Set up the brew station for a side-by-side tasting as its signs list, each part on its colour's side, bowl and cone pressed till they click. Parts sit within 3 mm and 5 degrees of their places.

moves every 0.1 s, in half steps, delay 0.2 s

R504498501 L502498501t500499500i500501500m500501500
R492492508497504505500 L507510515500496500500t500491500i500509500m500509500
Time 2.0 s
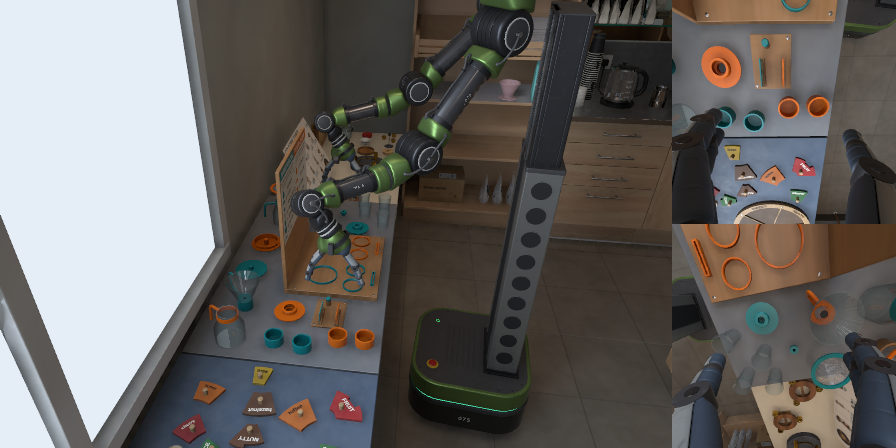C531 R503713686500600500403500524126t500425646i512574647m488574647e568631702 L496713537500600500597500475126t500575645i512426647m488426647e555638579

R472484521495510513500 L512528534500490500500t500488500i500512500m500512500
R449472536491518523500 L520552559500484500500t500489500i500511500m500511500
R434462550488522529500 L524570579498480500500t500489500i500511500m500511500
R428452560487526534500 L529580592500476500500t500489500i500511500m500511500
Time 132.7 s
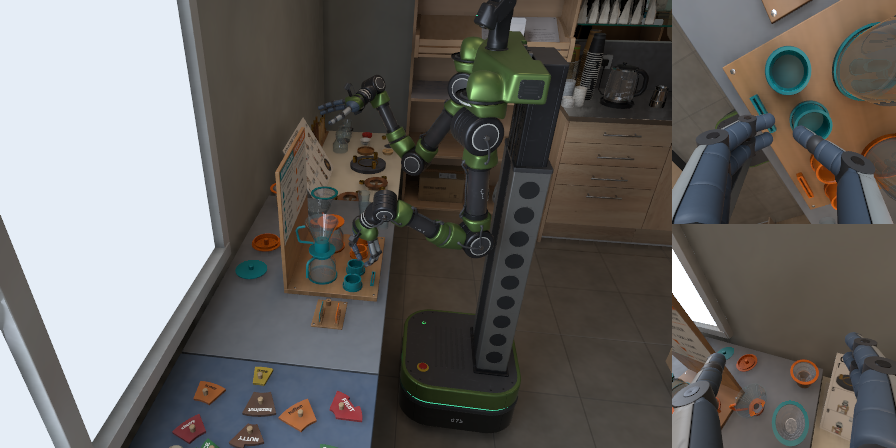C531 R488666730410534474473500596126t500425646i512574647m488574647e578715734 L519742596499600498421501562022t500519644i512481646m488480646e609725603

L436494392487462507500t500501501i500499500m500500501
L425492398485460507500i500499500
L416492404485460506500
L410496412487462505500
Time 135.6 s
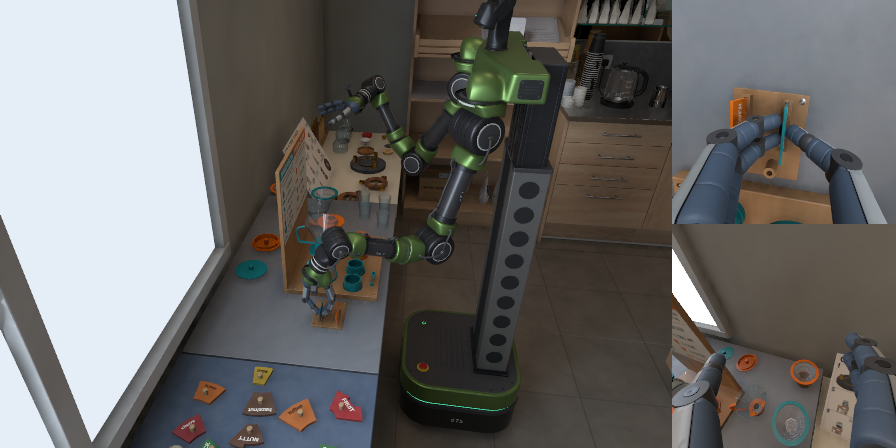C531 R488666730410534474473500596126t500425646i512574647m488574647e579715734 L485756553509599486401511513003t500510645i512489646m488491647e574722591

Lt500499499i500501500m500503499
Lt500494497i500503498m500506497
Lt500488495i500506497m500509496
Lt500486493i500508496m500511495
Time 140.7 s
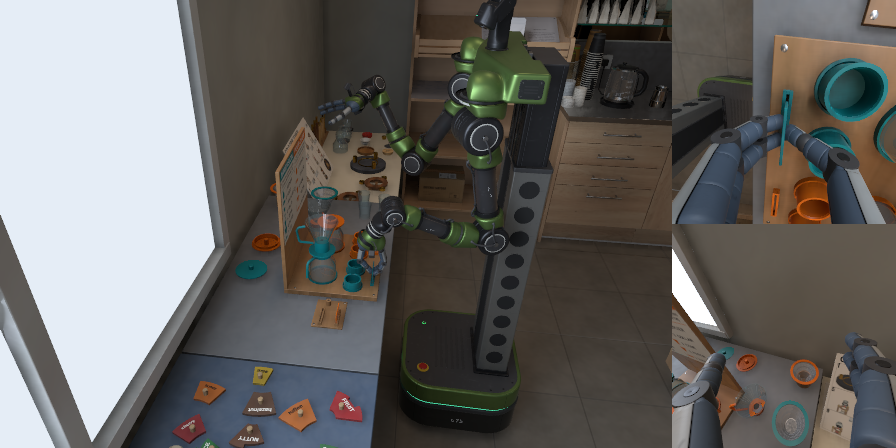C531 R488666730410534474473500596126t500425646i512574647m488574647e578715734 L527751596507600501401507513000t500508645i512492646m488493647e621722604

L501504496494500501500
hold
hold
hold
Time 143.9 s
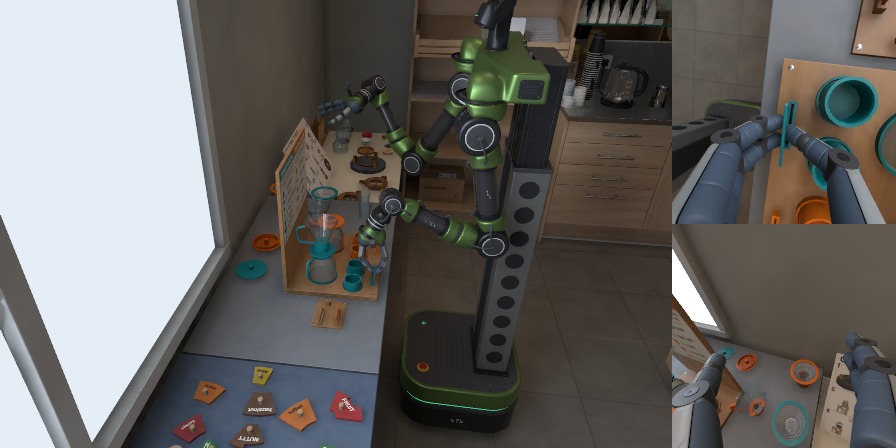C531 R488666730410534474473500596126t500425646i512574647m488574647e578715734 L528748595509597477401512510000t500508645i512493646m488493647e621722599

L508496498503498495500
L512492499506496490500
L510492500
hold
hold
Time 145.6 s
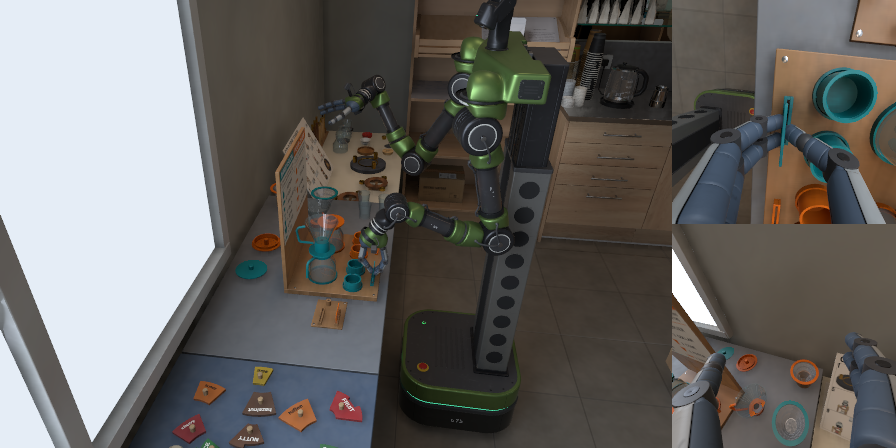C531 R488666730410534474473500596126t500425646i512574647m488574647e578715734 L528750596503599490401504514000t500508645i512493646m488493647e625721603

L501502506
L502502508
L500500510
L500500510
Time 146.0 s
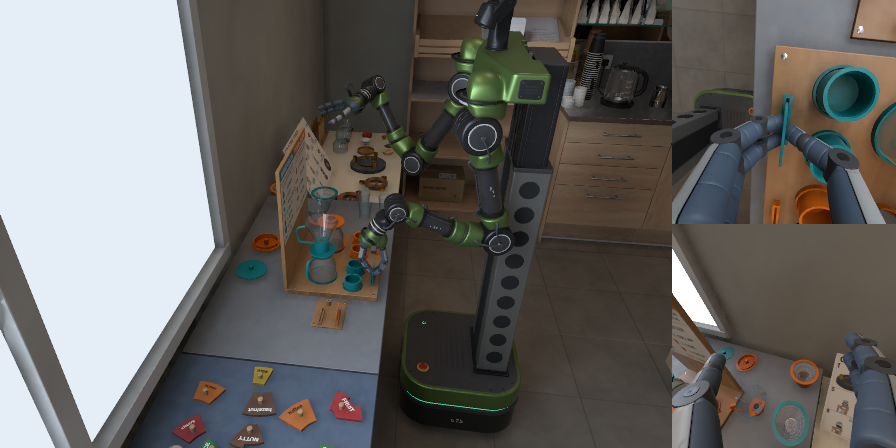C531 R488666730410534474473500596126t500425646i512574647m488574647e578715734 L527750596503599490401504514000t500508645i512493645m488493647e625721602

hold
L502502500
L502502491
L501502487
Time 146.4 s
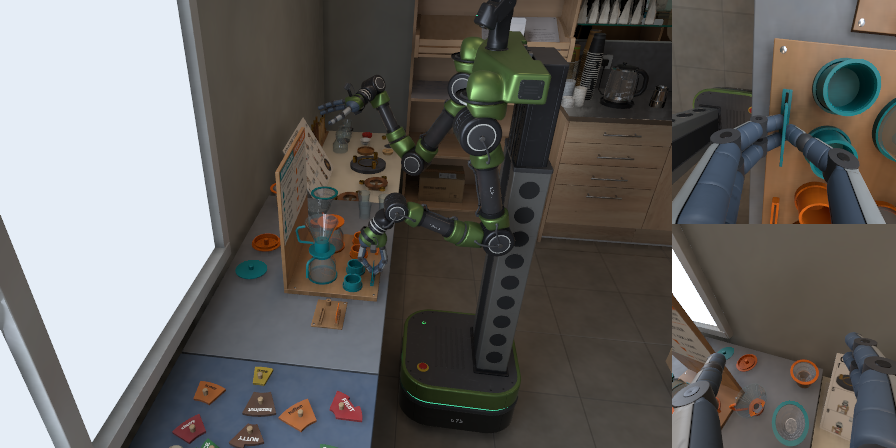C531 R488666730410534474473500596126t500425646i512574647m488574647e578715734 L527751598503599490401504514000t500508645i512493645m488493647e625721601

L501502485498500500500
L501504487496500501500
L500506490494500501500
L501504494494500501500
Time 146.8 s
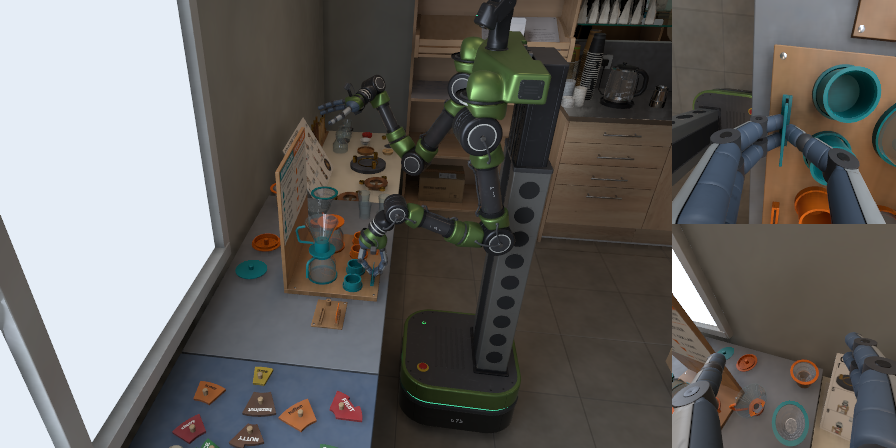C531 R488666730410534474473500596126t500425646i512574647m488574647e578715734 L527751596503599489401504514000t500508645i512493645m488493647e625721602

L501502498
hold
hold
hold
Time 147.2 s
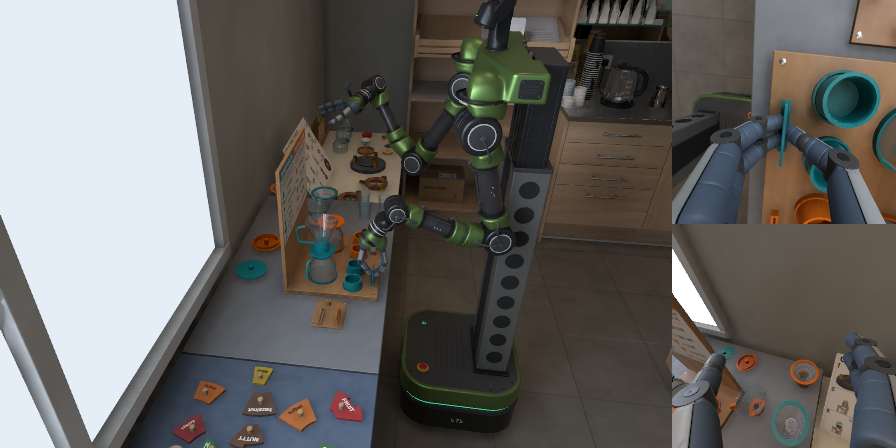C531 R488666730410534474473500596126t500425646i512574647m488574647e578715734 L527752595502599486401504514000t500508645i512493646m488493647e626721602

L502502500496500501500
L502504501492500500500
L503508503488500501500
L503508505486500501500
L503506505490500502500
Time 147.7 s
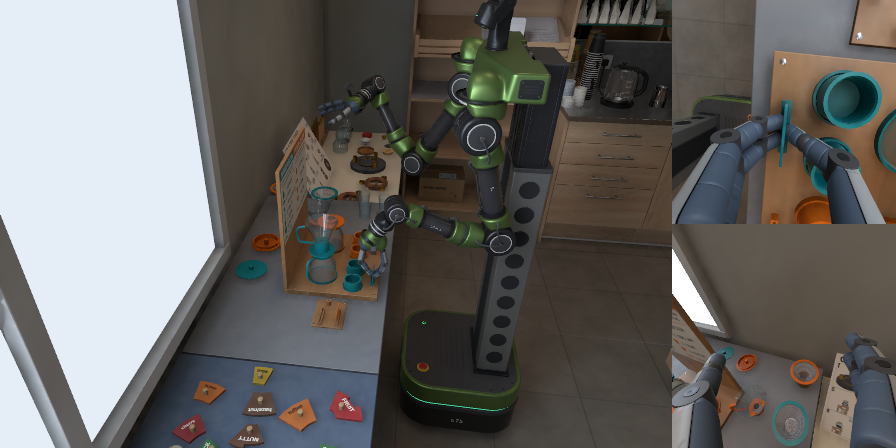C531 R488666730410534474473500596126t500425646i512574647m488574647e578715734 L527753595502599483401504514000t500508645i512493646m488493647e626721601

hold
hold
hold
Lt500495498i500505498m500506497
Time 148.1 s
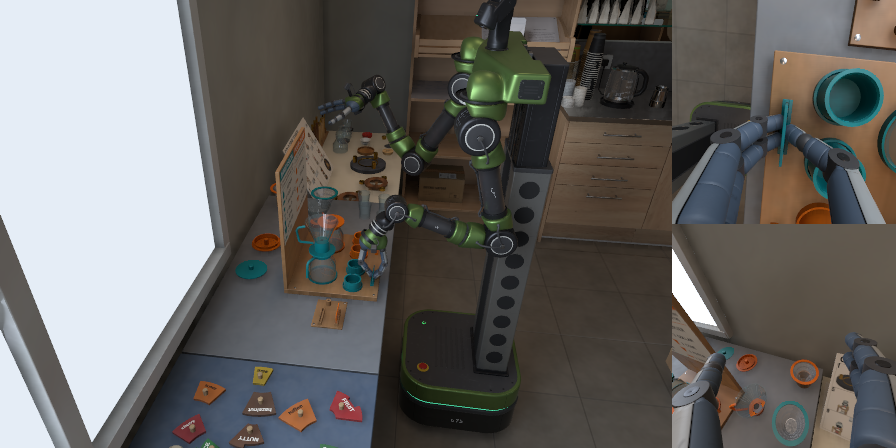C531 R488666730410534474473500596126t500425646i512574647m488574647e578715734 L527753596501597478401504513000t500508645i512493645m488493647e627721599

Lt500501500i500501500m500501500
Lt500502500i500498500m500498500
Lt500503500i500497500m500497500
Lt500503500i500496500m500496500
Lt500503500i500496500m500496500
Lt500503500i500498500m500496500
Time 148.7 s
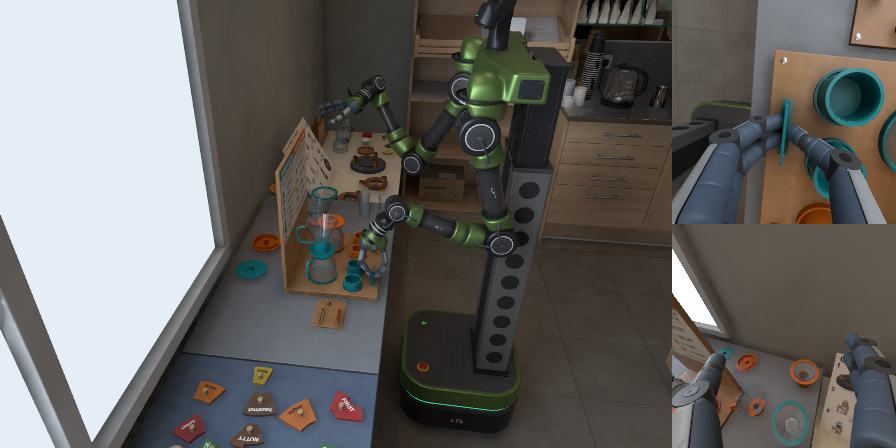C531 R488666730410534474473500596126t500425646i512574647m488574647e578715734 L527754596501598478401504513002t500510645i512491646m488491647e627721599

Li500498500
Li500499501
Lt500501501i500499501
Li500499501
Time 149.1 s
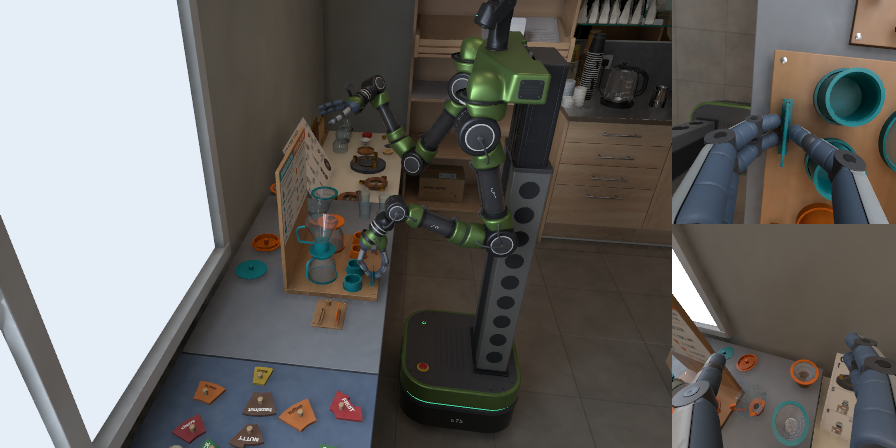C531 R488666730410534474473500596126t500425646i512574647m488574647e578715734 L527754596501598478401504513009t500514645i512488646m488487647e627721599

Lt500501500
hold
hold
hold
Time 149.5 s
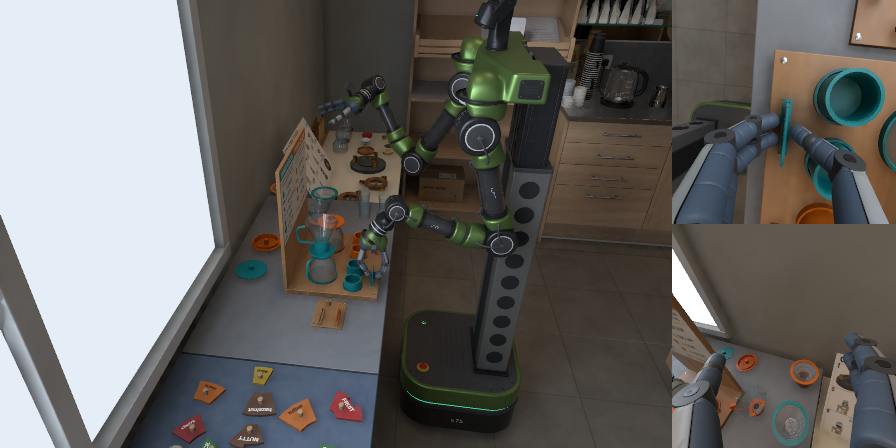C531 R488666730410534474473500596126t500425646i512574647m488574647e578715734 L527754596501598478401504513011t500515646i512486647m488486647e627721599

hold
L500478502
L500458502
L498446490500502498500
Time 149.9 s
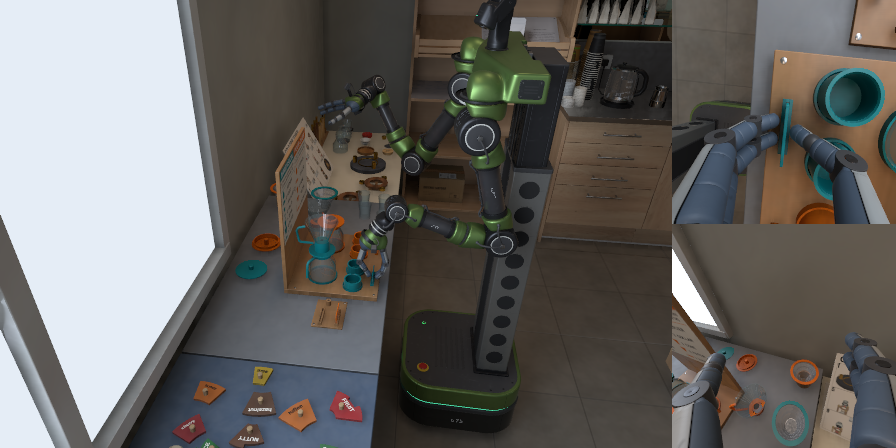C531 R488666730410534474473500596126t500425646i512574647m488574647e578715734 L527754596501598478401504513012t500515645i512486647m488486647e627721599

L496446472497504495500t500504500i500496500m500496500
L486448440495506489500t500506500i500494500m500494500
L478450415495510487500t500505500
L467452401499512486500
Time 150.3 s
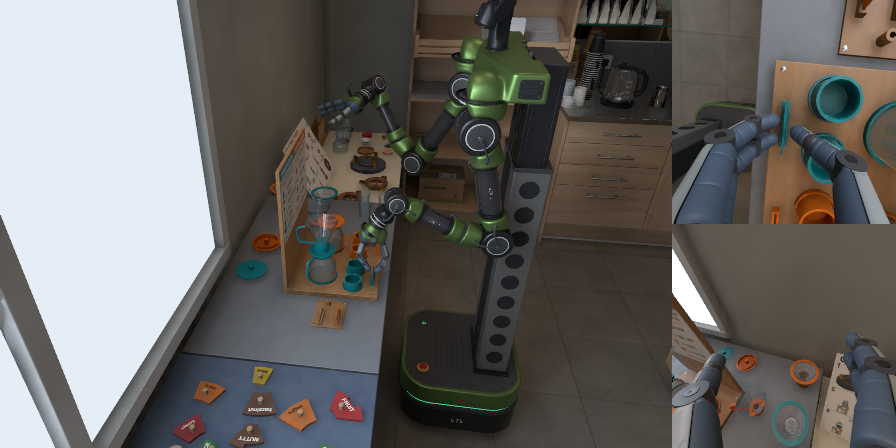C531 R488666730410534474473500596126t500425646i512574647m488574647e578715734 L527745594502597477401505514013t500516645i512486647m488486647e623722600

L456452399503512487500
L438454410510506491500
L422462421519500495500
L409480435527494500500
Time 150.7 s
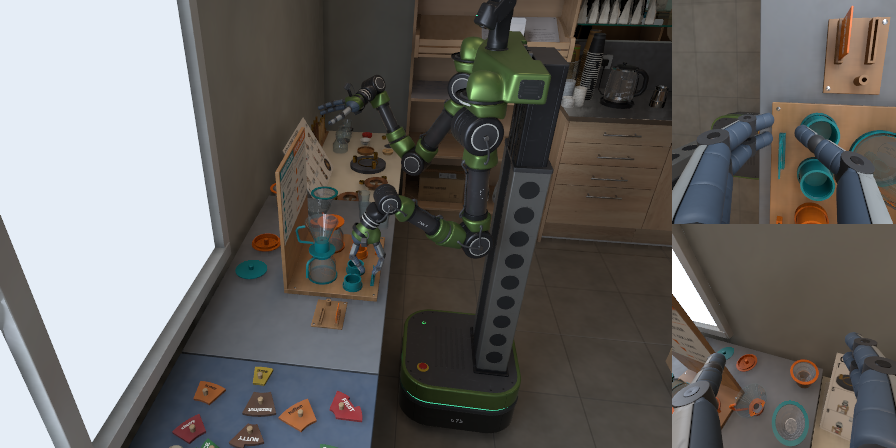C531 R488666730410534474473500596126t500425646i512574647m488574647e578715734 L521737578508597476403513521023t500521645i512481647m488480647e606725603

L406500438528490504500
L423528432525488511500
L447548422518488514500
L474554424510490516500
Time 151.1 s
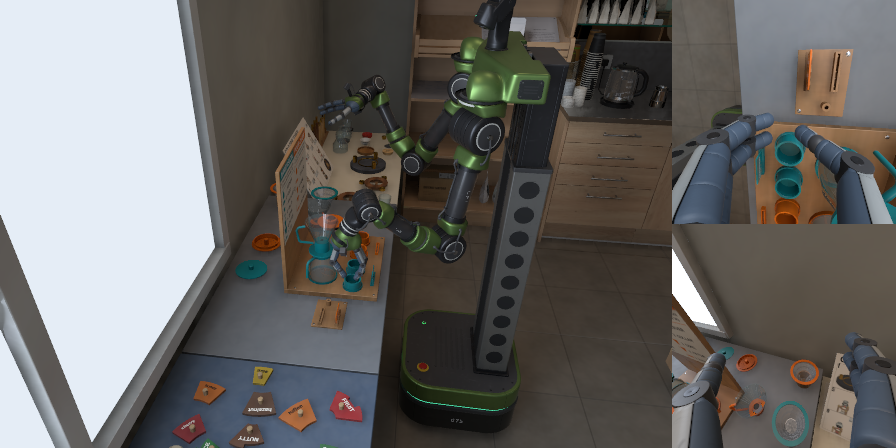C531 R488666730410534474473500596126t500425646i512574647m488574647e578715734 L505733566510599491403512521023t500521645i512480647m488480647e583724595

L491548436506494515500
L499532461
L502516483499498506500
hold
